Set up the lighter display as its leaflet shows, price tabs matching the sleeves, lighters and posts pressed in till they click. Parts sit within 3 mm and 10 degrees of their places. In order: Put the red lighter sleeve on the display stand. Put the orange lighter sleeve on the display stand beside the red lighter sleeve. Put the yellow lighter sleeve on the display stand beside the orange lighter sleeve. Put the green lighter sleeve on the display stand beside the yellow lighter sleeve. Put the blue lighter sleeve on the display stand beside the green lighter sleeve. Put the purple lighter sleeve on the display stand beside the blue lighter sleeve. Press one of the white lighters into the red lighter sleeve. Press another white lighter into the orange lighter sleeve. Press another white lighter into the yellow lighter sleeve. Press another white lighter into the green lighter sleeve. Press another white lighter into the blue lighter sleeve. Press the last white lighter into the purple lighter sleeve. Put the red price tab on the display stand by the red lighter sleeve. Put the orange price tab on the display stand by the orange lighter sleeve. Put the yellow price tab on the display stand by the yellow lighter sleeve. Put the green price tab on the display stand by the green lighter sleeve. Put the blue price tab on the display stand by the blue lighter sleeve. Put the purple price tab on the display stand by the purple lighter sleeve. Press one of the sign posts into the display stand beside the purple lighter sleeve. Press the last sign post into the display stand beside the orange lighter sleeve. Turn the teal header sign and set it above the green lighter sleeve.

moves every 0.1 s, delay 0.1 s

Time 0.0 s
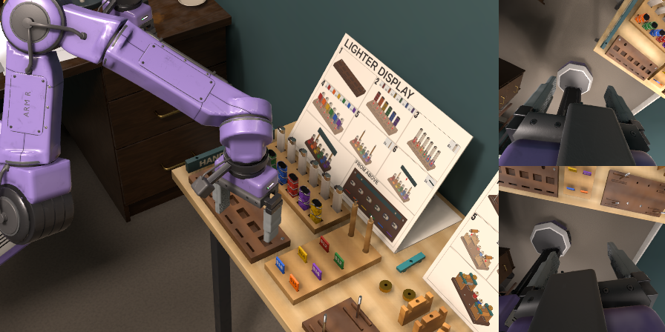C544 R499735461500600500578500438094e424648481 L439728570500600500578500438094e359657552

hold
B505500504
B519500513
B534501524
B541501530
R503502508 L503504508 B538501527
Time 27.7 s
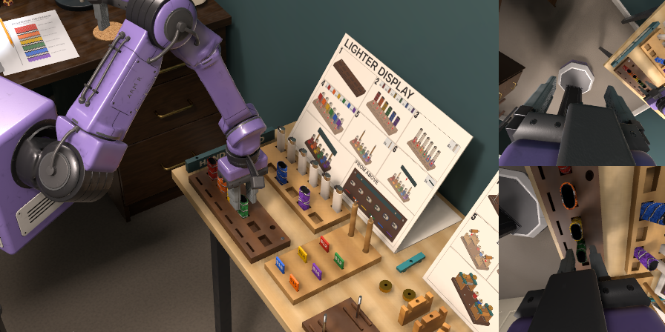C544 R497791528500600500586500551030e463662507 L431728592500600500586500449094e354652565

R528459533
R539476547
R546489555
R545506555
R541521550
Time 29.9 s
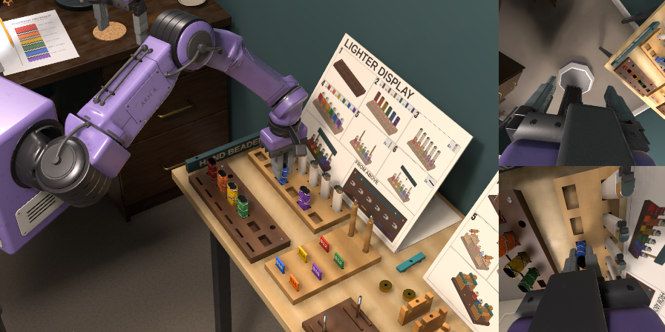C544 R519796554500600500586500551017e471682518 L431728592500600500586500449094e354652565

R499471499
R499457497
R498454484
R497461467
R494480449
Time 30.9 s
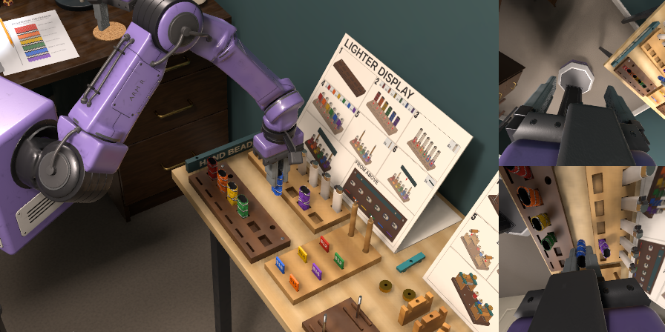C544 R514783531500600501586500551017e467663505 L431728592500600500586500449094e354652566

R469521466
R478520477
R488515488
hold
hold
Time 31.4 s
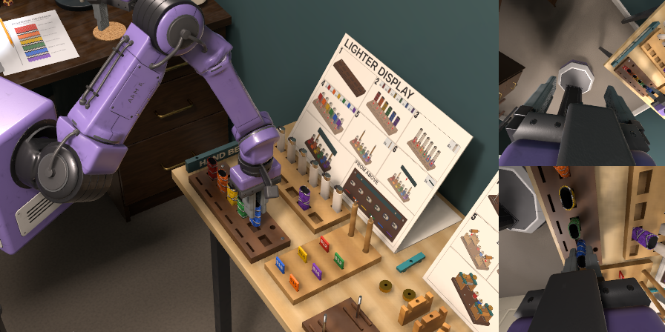C544 R503791518500600500586500551017e468661501 L431728592500600500586500449094e354652566

hold
hold
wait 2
R500501500500500499500
R500502500
R500504500
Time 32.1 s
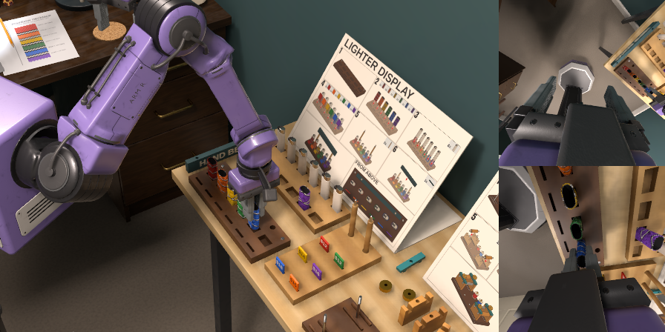C544 R502792518500600500586500551017e469662501 L431728592500600500586500449094e354652565

R500505500
R500507500
R500507500
R500508500
R500507500
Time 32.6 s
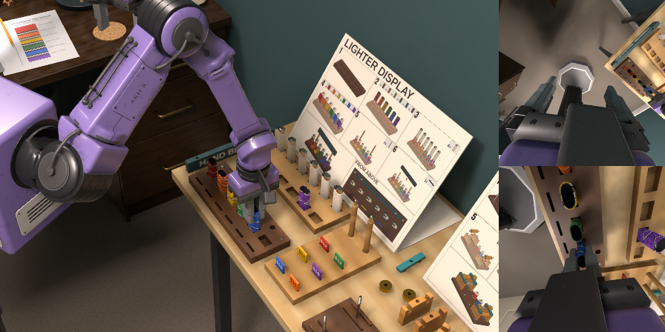C544 R502794518501600500586499551017e470663502 L431728592500600500586500449094e354652565

R500506500
R500504500
hold
hold
hold
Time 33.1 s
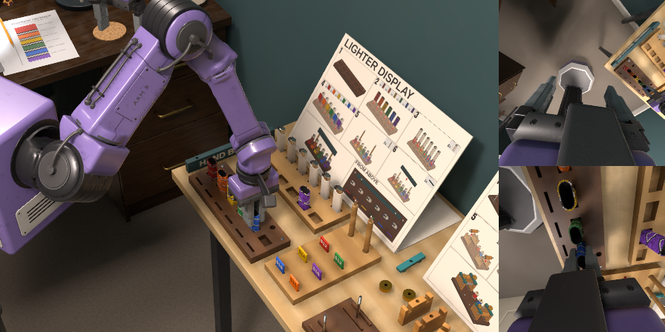C544 R502796518501600500586499551017e471664502 L431728592500600500586500449094e354652565

R500500500500500500513
hold
hold
hold
R500494499
R500484500
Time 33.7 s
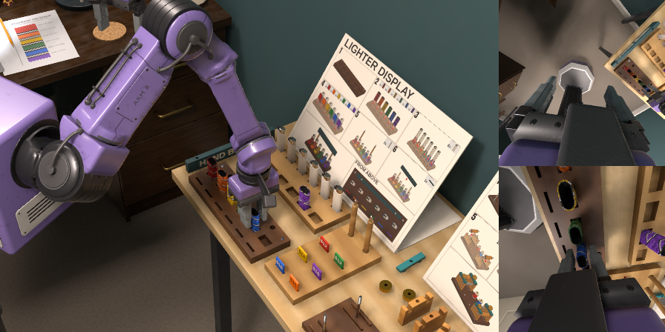C544 R502796518501600500586499551030e471665502 L431728592500600500586500449094e354652565

R501469501
R503452503
R514448509e473475490
R530454518e485488497
R546469527e502505506
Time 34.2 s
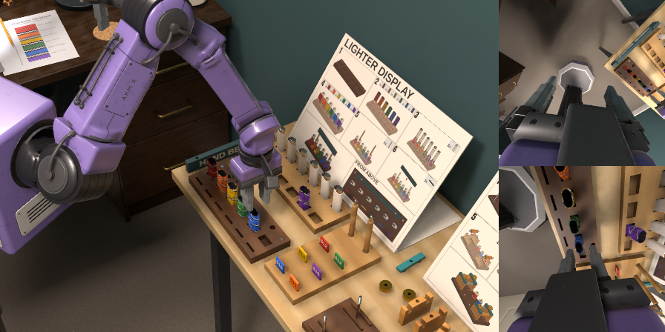C544 R505782519501600500586499551030e464657499 L431728592500600500586500449094e354652565

R557484534e518520512
R559501535e528532517
R556518532
R543534525
R527546515
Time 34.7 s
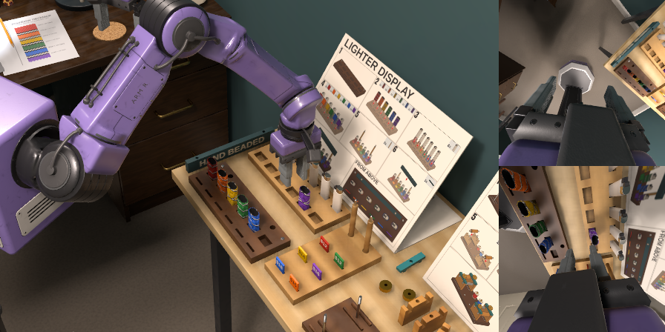C544 R525779531500600500586500551030e470664503 L431728592500600500586500449094e354652565

R513548508
R505542503
R501530501
hold
hold
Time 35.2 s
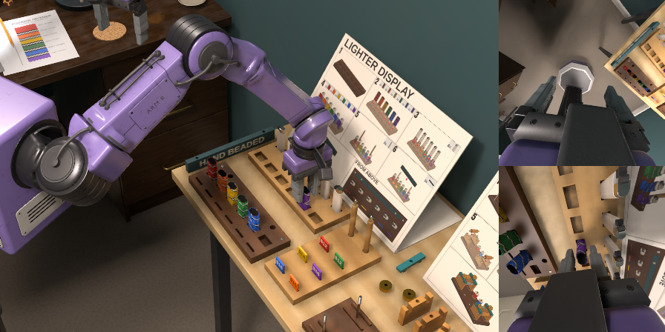C544 R531795534500600500586500551030e479678508 L431728592500600500586500449094e354652565

hold
hold
hold
R500500500500500500470
hold
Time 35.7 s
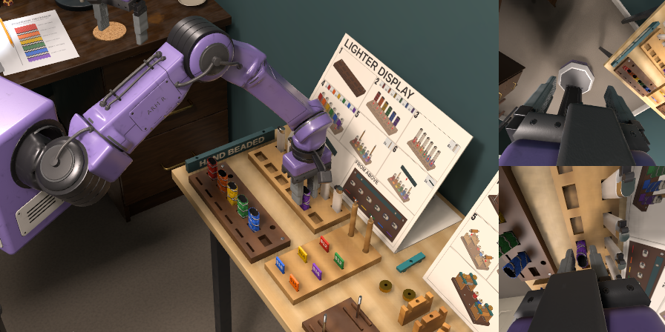C544 R530796534501600500586499551030e479679508 L431728592500600500586500449094e354652565

hold
hold
R500496500
R500488500
R499473499
R496457496e484471492
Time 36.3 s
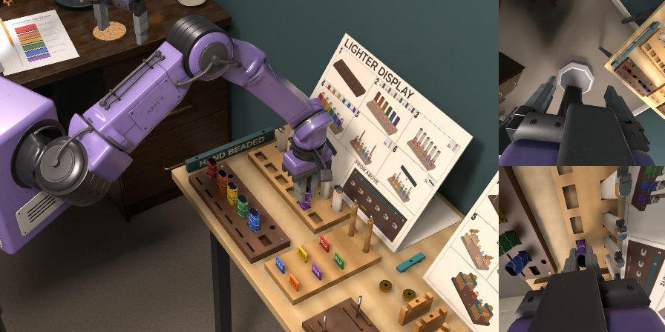C544 R531794534501600500586499551017e479678508 L431728592500600500586500449094e354652565

R488451487
R476457472
R465476458
R458499449
R457517447
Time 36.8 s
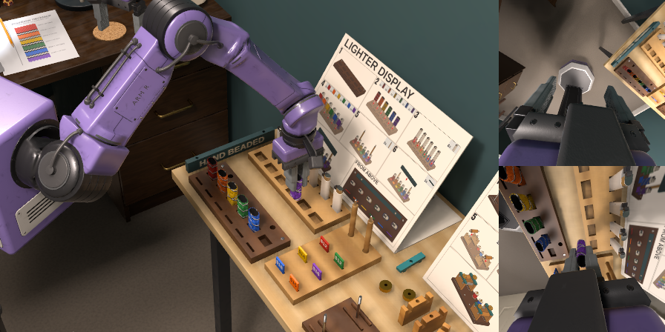C544 R523779526502600501586498551017e471664502 L431728592500600500586500449094e354652565

R459528450
R466529459
R475527471
R484520482
hold
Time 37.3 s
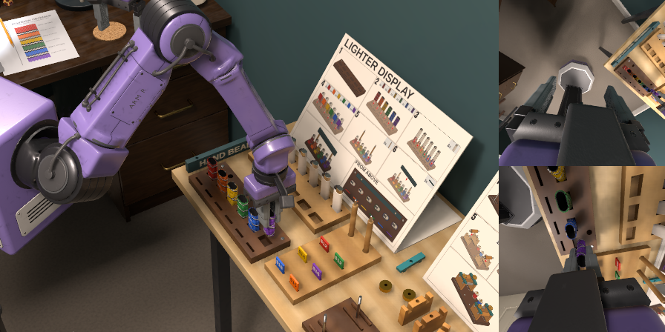C544 R510789509501600500586499551017e471660494 L431728592500600500586500449094e354652566

hold
hold
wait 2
R500501500
R500502500
R500504500
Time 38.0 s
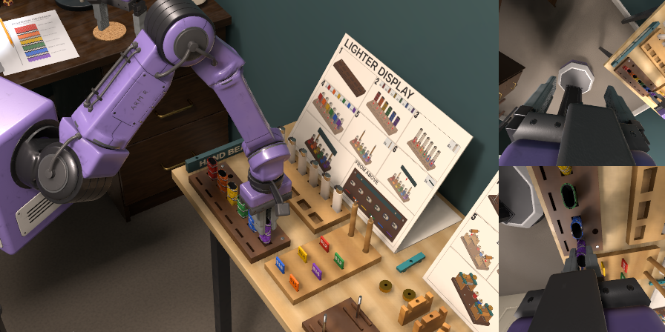C544 R508791508501600500586499551017e473661494 L431728592500600500586500449094e354652565

R500506500
R500507500
R500508500
R499508500
R499508500
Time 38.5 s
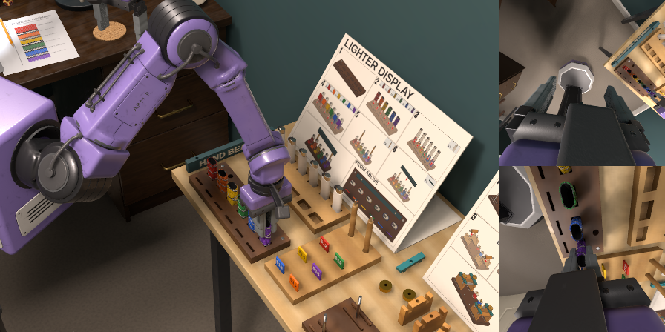C544 R508793508501600500586499551017e474663495 L431728592500600500586500449094e354652565

R500507500
hold
R500502500
hold
hold
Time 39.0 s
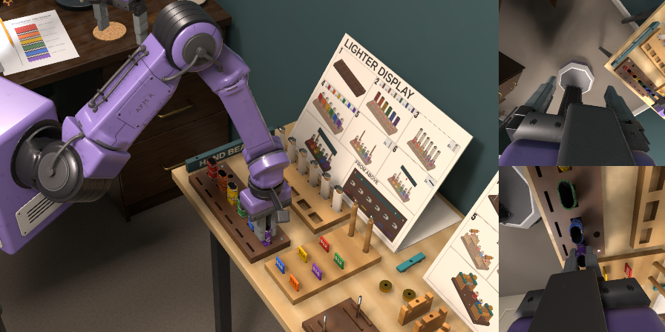C544 R508796508501600500586499551017e476664495 L431728592500600500586500449094e354652565

R500500500500500500513
hold
hold
hold
R500496500
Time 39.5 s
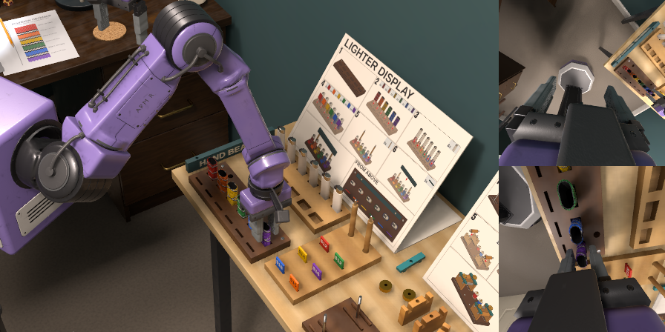C544 R508796508501600500586499551030e476664495 L431728592500600500586500449094e354652565

R500485500e490490500
R500471500
R500452502
R500444510
R503451529
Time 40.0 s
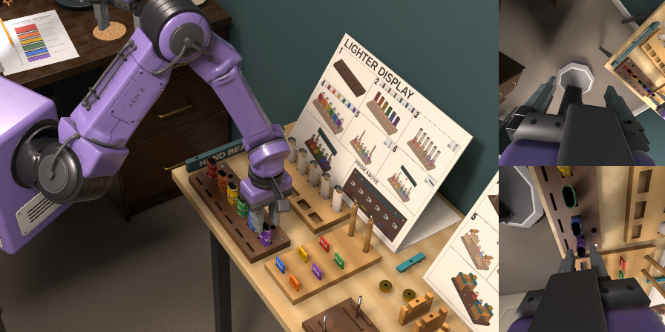C544 R509786508501600500586499551030e471659494 L431728592500600500586500449094e354652565

R506467550
R509482566e488509532
R511492574500500501495e494518538
R511496578500500501500
R510497578
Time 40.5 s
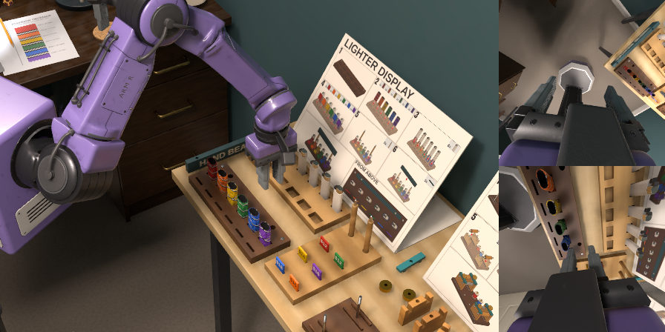C544 R512775528501600500586500551025e462657501 L431728592500600500586500449094e354652565

R509497578
R510498578
R510498578
R511499578
R510502577
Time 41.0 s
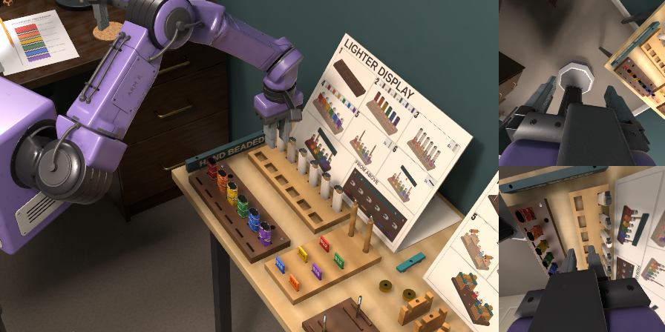C544 R516774559500600499586500551025e463669515 L431728592500600500586500449094e354652565

R509510570
R507528550
R504542528
R503545511
R502536503
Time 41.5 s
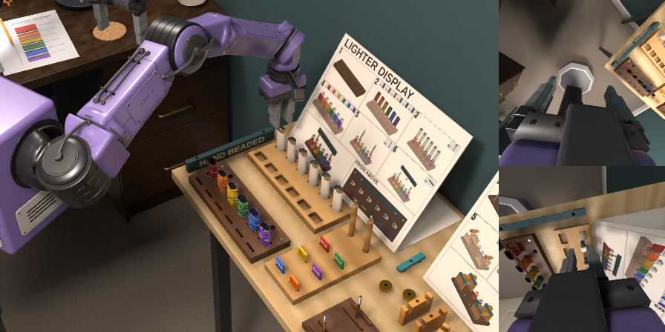C544 R519782580500600499586501551025e467689525 L431728592500600500586500449094e354652565

R501522500
hold
R500504500
hold
hold
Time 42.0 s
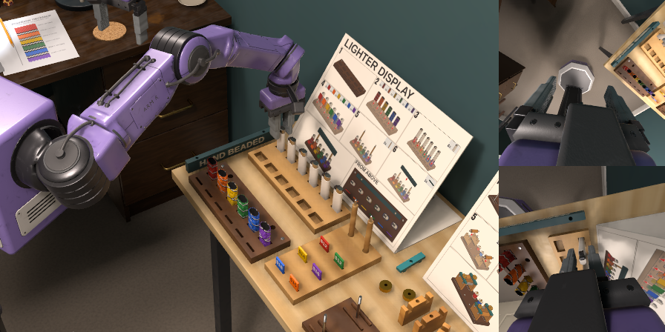C544 R519790581500600500586500551025e469695526 L431728592500600500586500449094e354652565

hold
R500500500500500500475
hold
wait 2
R500497500
R500490500e496494501
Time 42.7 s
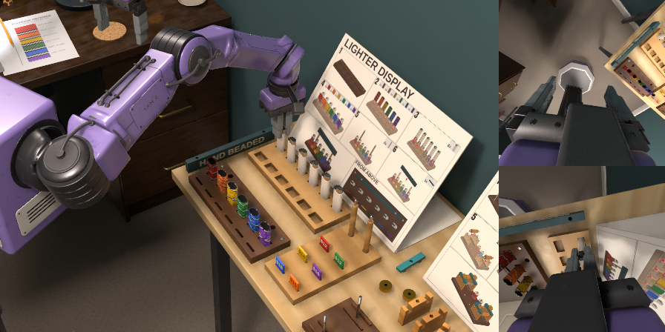C544 R519790581500600500586500551012e469696526 L431728592500600500586500449094e354652565

R499479499
R497463498
R491451495
R479447487
R464453479
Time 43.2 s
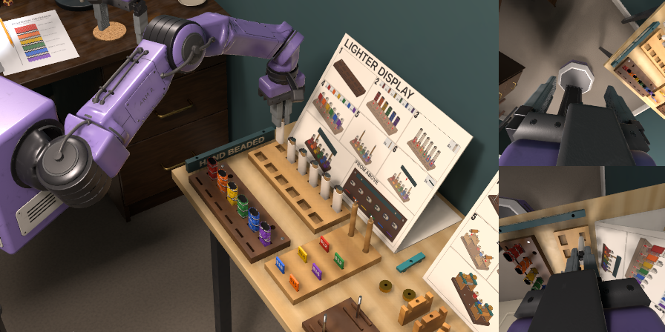C544 R518779580501600500586499551012e467688525 L431728592500600500586500449094e354652565

R451469470
R441485465e457448485
R436498461e456456485
R436506461e457464486
R439509462
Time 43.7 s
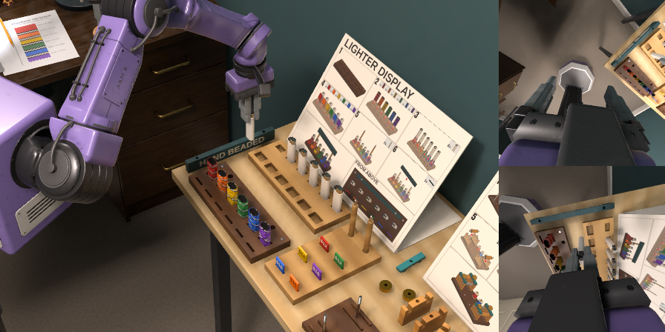C544 R498769569501600501586499551012e453667519 L431728592500600500586500449094e354652566

R446511466
R458512473e483484488
R470511481e494490491
R483508490e500495494
Re501498497
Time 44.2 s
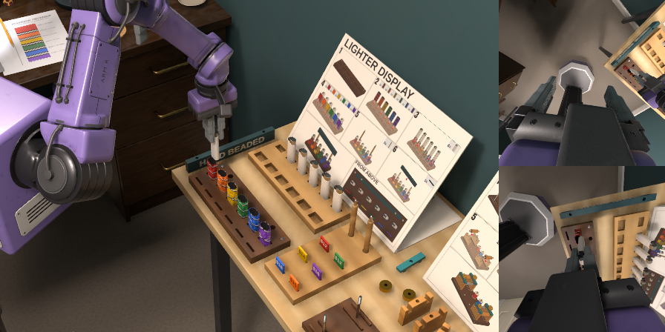C544 R480773558501600500586499551012e442658514 L431728592500600500586500449094e354652566

hold
hold
R499503500
R500506500
R500514500
R500522500
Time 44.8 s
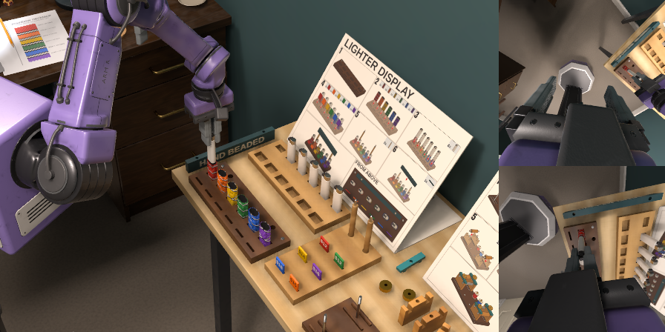C544 R479775557500600500586500551012e442658514 L431728592500600500586500449094e354652565

R500531500
R500538500
R500539499
R500535499
R500524499
